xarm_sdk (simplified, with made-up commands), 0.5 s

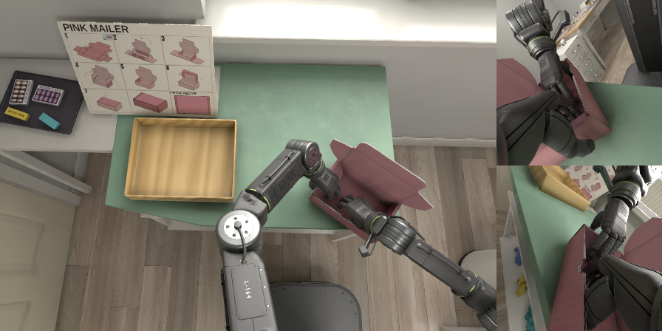R 437 -38 795, 1 1 -100, 84 55 1, 55, tips 13 5 104, 18 73 105, 3 73 105, -11 74 102, -23 74 92. L 506 46 811, 0 0 -100, 50 87 0, 38, tips 13 -16 105, 18 -65 105, 3 -69 106, -10 -66 102, -23 -59 92. Base. Camera 282 252 1829, 28 1 -96, 2 -100 0
right.set_servo_cartesian([437.3, -37.8, 794.6, 179.2, -0.3, 123.3])
right.set_gripper_position(577)
right.move_thumb(12.6, 5.3, 103.9)
right.move_index(17.5, 72.5, 105.1)
right.move_middle(3.2, 72.8, 105.0)
right.move_ring(-10.6, 73.7, 101.9)
right.move_little(-22.7, 74.3, 91.9)
left.set_servo_cartesian([506.1, 46.1, 811.5, -179.9, -0.1, 150.1])
left.set_gripper_position(402)
left.move_thumb(13.1, -16.5, 104.7)
left.move_index(17.8, -65.3, 105.3)
left.move_middle(3.1, -69.1, 105.6)
left.move_ring(-10.1, -66.1, 102.4)
left.move_little(-23.2, -59.1, 91.5)
base.move(0.0, 0.0, 0.0)

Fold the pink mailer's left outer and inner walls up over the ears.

right.set_servo_cartesian([436.9, -38.5, 792.6, 179.3, -0.3, 123.3])
right.set_gripper_position(591)
right.move_thumb(13.8, 5.2, 104.4)
right.move_index(17.5, 72.6, 105.1)
right.move_middle(3.1, 73.8, 105.0)
right.move_little(-23.5, 74.7, 91.2)
left.set_servo_cartesian([509.9, 51.1, 798.4, -180.1, -0.1, 150.1])
left.set_gripper_position(321)
left.move_thumb(13.0, -24.9, 104.7)
left.move_index(17.9, -65.2, 105.3)
left.move_middle(3.0, -69.2, 105.7)
left.move_little(-23.1, -59.2, 91.6)
base.move(-0.1, 0.0, 0.0)
